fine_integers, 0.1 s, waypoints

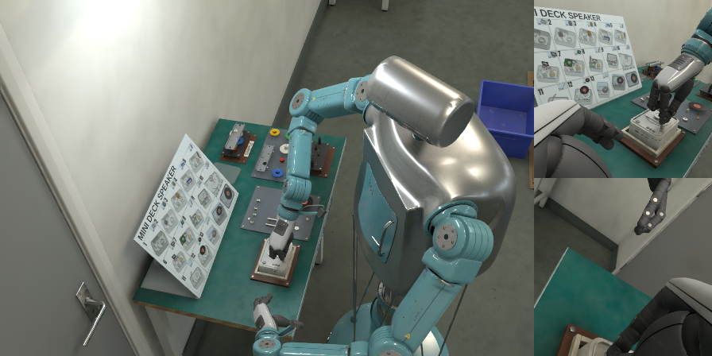R 347 -122 884, 0 0 -100, 77 64 0, 0, tips 15 40 125, 17 51 126, 7 44 71. L 398 85 938, -64 -37 -67, -50 86 0, 96, tips 15 12 123, 21 -106 124, 4 -106 125. Base. Camera 556 856 2367, -12 -65 -75, -97 25 -6
34660,-12242,88400,13374,28381,-4,0,1476,4016,12458,1684,5114,12557,658,4393,7100,39794,8526,93827,6073,-22411,2678,9600,1514,1194,12311,2122,-10563,12425,408,-10616,12531,0,0,0

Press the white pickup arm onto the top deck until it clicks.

34614,-12354,87648,13332,28369,-39,0,1523,4479,12320,1772,4654,12437,656,4389,6860,39772,8522,93839,6207,-22373,2714,9600,1512,1192,12311,2122,-10561,12426,408,-10614,12531,28,21,8
